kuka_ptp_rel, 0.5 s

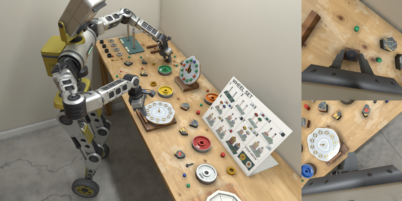R joints 110 63 -110 121 -98 73 58, 435 -252 172, 30 1 -95, 1 -100 0, 0. L joints 91 60 -121 74 -106 53 75, 519 502 23, 25 30 -92, 76 -64 -1, 44. Torso joints 465. Base. Camera 541 -1175 1088, -6 74 -66, 99 10 2

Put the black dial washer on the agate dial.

R: GRIP(0.8)
L: PTP_REL {A1 -0.05, A2 -0.06, A3 -0.01, A4 -0.09, A5 0.07, A6 -0.03, A7 -0.07}
L: GRIP(38.0)
